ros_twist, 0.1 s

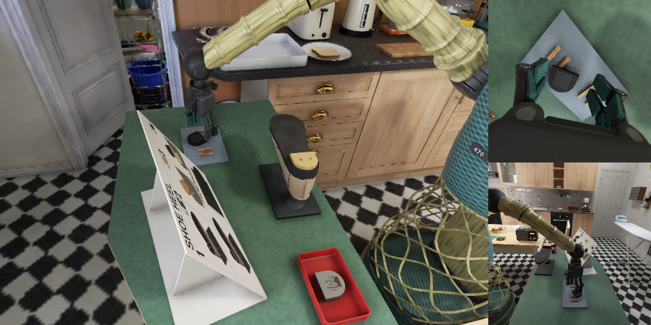R 934 -348 66, 1 -13 -99, -55 83 -11, 78. Camera 972 512 636, -16 -75 -65, -98 19 3

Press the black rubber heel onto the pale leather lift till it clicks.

twist: {linear: {x: 0.053, y: -0.003, z: -0.077}, angular: {x: -0.04, y: -0.01, z: -0.26}}
gripper: {position: 0.078}
